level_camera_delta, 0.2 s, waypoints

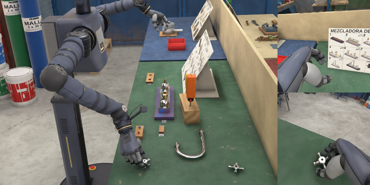R -26 822 1075, 42 91 -2, -4 0 -100, 27, tips 15 18 124, 15 76 125, 6 44 74, -10 40 66, -22 40 60. L 112 555 2047, 19 87 -46, -92 0 -39, 38, tips 15 -21 124, 23 -74 125, 6 -73 126, -10 -41 66, -21 -39 60. Base. Camera 838, -2 43 90, 100 6 0

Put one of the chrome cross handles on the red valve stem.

R500499499500500500496t500505500i500496500m500499500r500500500l500500500 L500500500t501500500i500500500r500500499l501500499 B500500500
